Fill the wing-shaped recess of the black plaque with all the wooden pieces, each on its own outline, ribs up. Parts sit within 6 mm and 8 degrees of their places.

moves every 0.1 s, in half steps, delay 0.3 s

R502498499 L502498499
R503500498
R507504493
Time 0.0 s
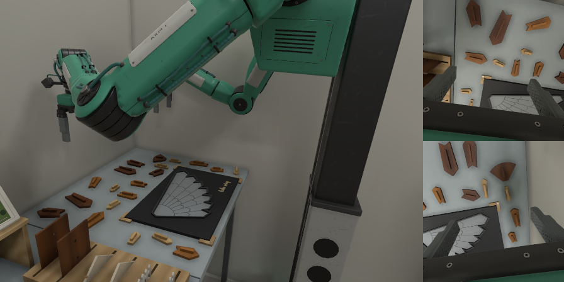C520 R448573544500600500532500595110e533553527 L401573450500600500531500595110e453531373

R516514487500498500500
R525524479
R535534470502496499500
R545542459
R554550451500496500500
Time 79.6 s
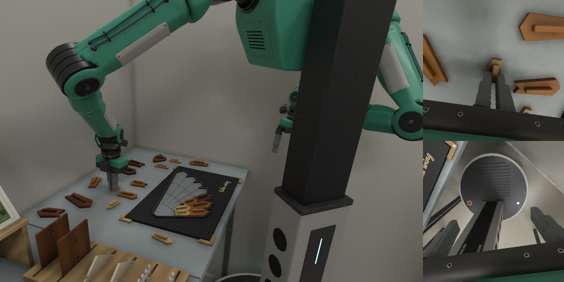C520 R577598499487599492587515547110e641542430 L413635479500600500592500460007e421520410

hold
L502480499
L503464498
L509452496500492500500
L519450492500478500500
L535458487500458500500
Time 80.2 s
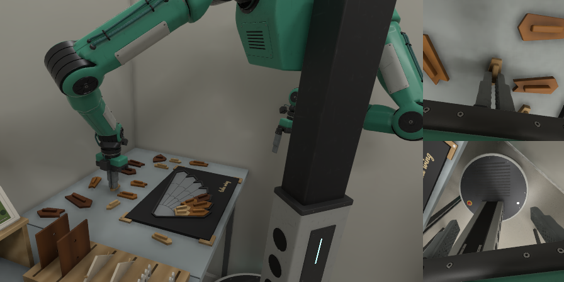C520 R577598499487599492587515547110e641542430 L413632479500600500592500460007e420517409

L551470479500440500500
L563484473500426500500
L574494471500416500500
L577498469500412500500
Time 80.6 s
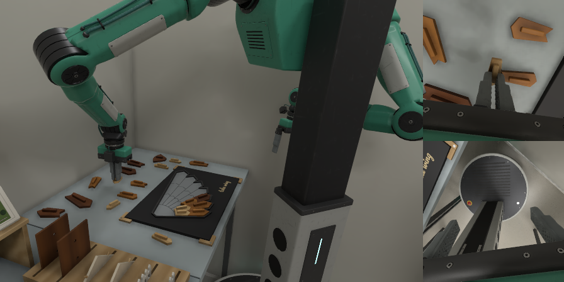C520 R577598499487599492587515547110e641542430 L419623476500600500599500487007e418512403

L579500467500408500500
L579500467500408500500
L582500468500410500500
L579498467500412500500
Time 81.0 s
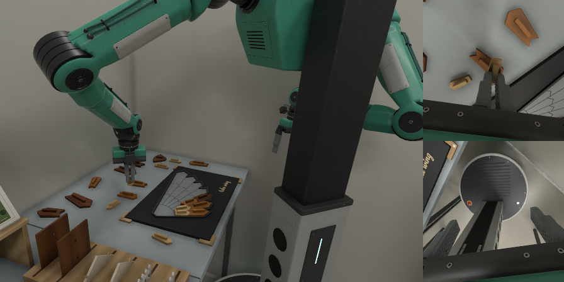C520 R577598499487599492587515547110e641542430 L437623469500600500582500557007e425516394

L580500469500410500500
L578500470500410500500
L582500468500408500500
L579500467498410501500
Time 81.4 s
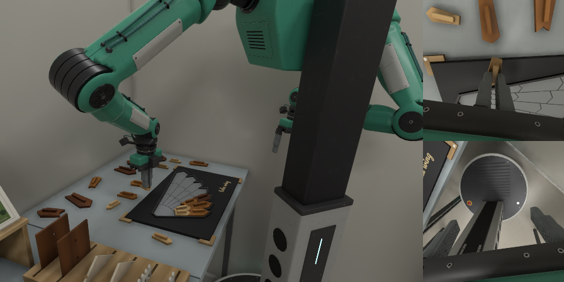C520 R577598499487599492587515547110e641542430 L451623463501600500538500592007e441523383

L580500469498412501500
L571504473499422503500
L560512478498434501500
L541520485500458500500
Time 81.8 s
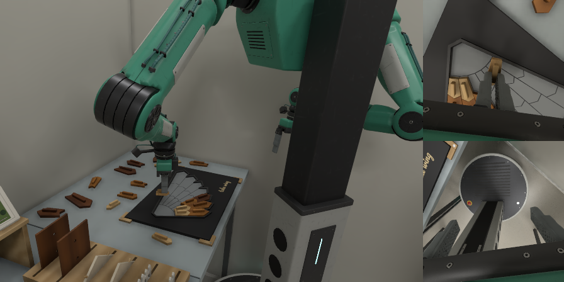C520 R577598499487599492587515547110e641542430 L468623457501600500473500596007e468531372

L526524492500478500500
L514518496
hold
hold
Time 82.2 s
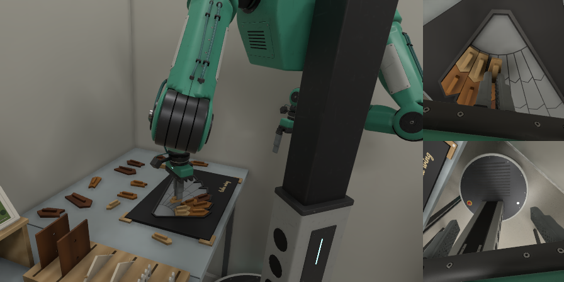C520 R577598499487599492587515547110e641542430 L477627453500600500440500580007e487534369

hold
L498502504
L493504507
L494506506500502500500
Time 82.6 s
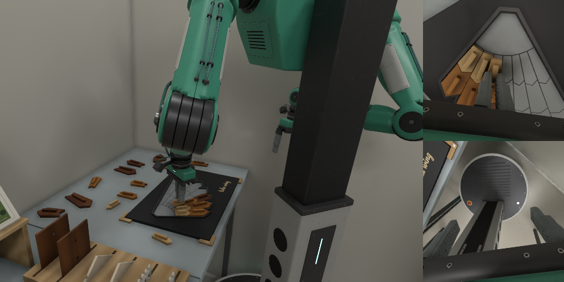C520 R577598499487599492587515547110e641542430 L477627453500600500441500580007e488535369

L498508501
L500510500
L503512501
L507508503
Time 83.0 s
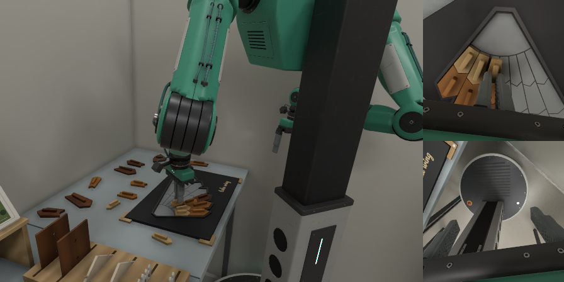C520 R577598499487599492587515547110e641542430 L476629453500600500441500581007e487536370

L509504503
L507504503
L503504501
hold
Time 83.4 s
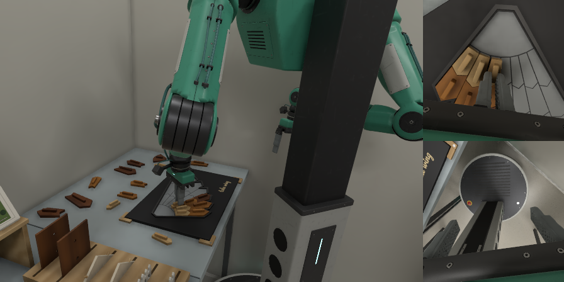C520 R577598499487599492587515547110e641542430 L477631454500600500441500581007e488536371

hold
L501500502
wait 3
L501484502e493492493
L500472500502500496500e486486485
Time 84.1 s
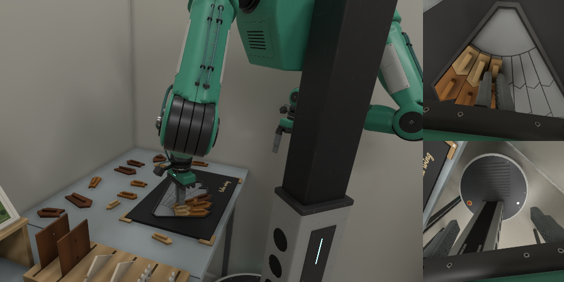C520 R577598499487599492587515547110e641542430 L477632454500600500441500581007e488537371

L497484499518500476500e459468474
L492498498530498459500e432456473
L489502498522498469500
L494504502510498489500
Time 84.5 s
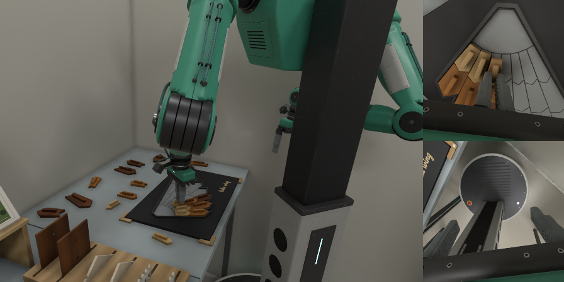C520 R577598499487599492587515547110e641542430 L478628454507600505442500581007e484534369

L501508502
L506510501
L508508502500500500500
L508506502
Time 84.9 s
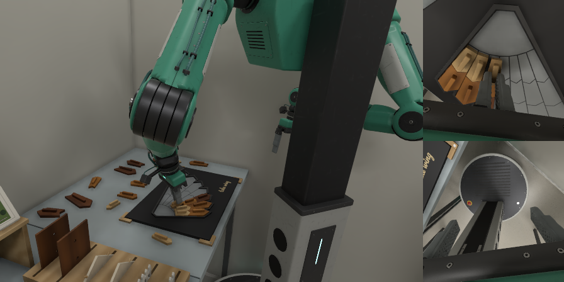C520 R577598499487599492587515547110e641542430 L476630454521597516441500581007e478530367

L508508502
L507508500
hold
L504506499
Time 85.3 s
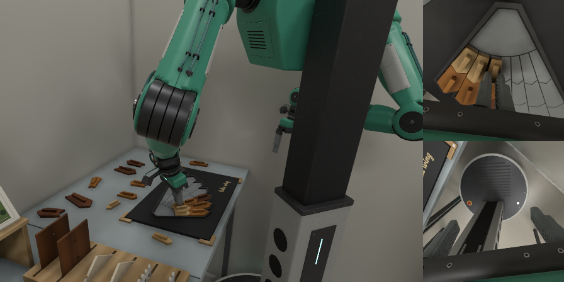C520 R577598499487599492587515547110e641542430 L477631454520597516441499581007e479531367

hold
hold
L504494499
L503484501
L497486502
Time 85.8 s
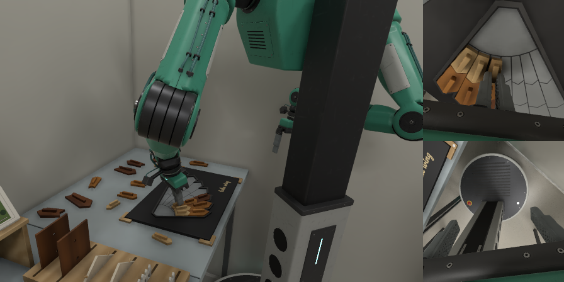C520 R577598499487599492587515547110e641542430 L477631454520597515441499581007e479531367

L494496499
L497506499
L502512499
L506510501
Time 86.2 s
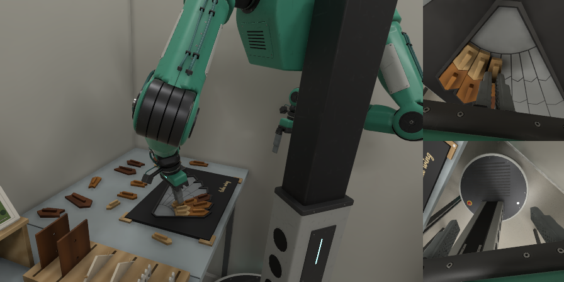C520 R577598499487599492587515547110e641542430 L477629454521597516441500581007e478530366

L509504503
L509504503
L506506501
hold
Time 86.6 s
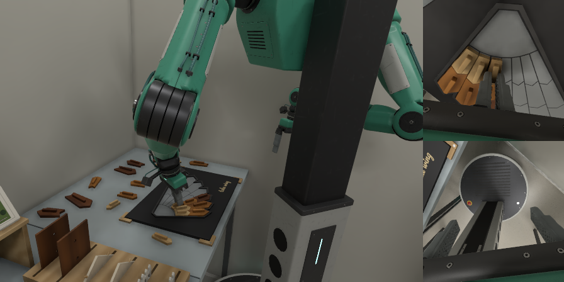C520 R577598499487599492587515547110e641542430 L477631454521597516441500581007e479531367

hold
L503486501
L501472502500500500500
L499478503492500510500e504500499
L498496501483502521500
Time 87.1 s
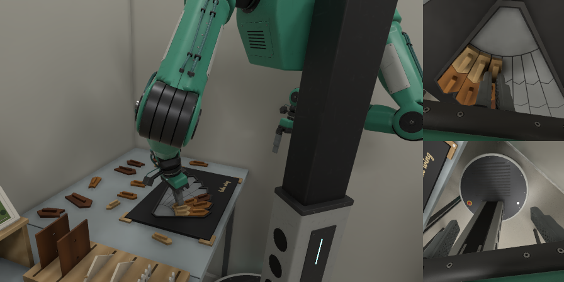C520 R577598499487599492587515547110e641542430 L478631454520597515441500581007e479530367

L498506501480502528500
L498506501481500526500
L499504503488500518500
L500504500
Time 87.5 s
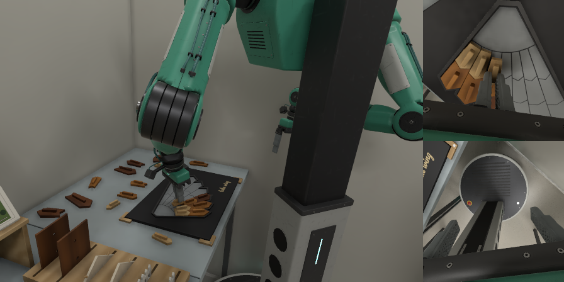C520 R577598499487599492587515547110e641542430 L477628454511599508441500581007e483533368

L500508500
L501512502
L506510501
L508506502
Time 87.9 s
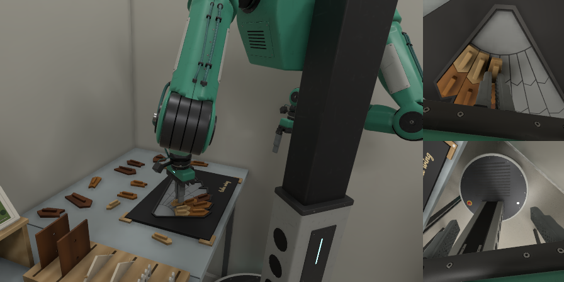C520 R577598499487599492587515547110e641542430 L477629454500600500441500581007e487536370

L508504502
L504504502
hold
hold
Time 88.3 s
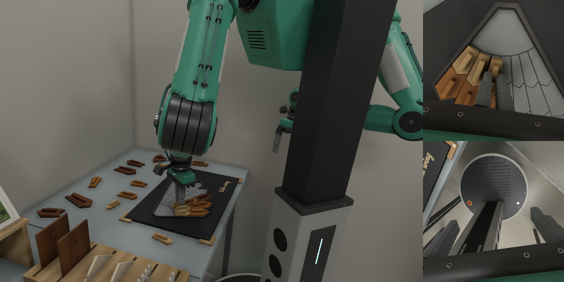C520 R577598499487599492587515547110e641542430 L478631454500600500441500581007e488537371

hold
L503500501500500500504
hold
L501492502
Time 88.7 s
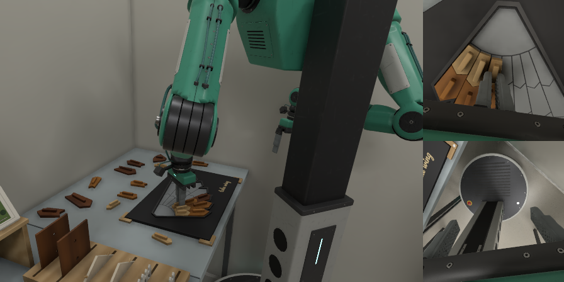C520 R577598499487599492587515547110e641542430 L478632454500600500441500581007e488537371

L501476502
L493464500
L479456497500504500500e473482484
L458462494500508500500e452478486
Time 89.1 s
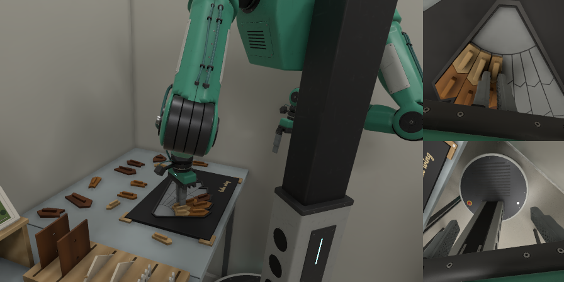C520 R577598499487599492587515547110e641542430 L478630454500600500441500581011e488536371

L434480491500512500500e437476491
L409496488500514500508e424474497
L391502483500518500500e413468502
L380500481500520500500e407462504
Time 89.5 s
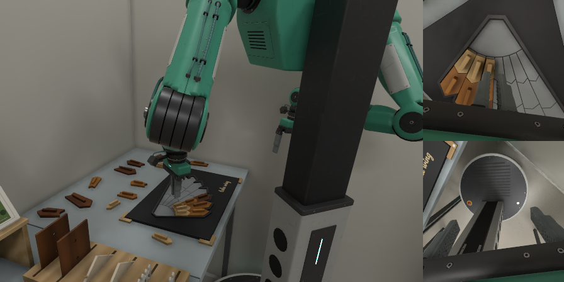C520 R577598499487599492587515547110e641542430 L470622453500600500446500584011e479532368

L375498481500520500500e409458507
L375496481500520500500e415458513
L378496482500522500500e422458515
L378498482500522500500e427460519
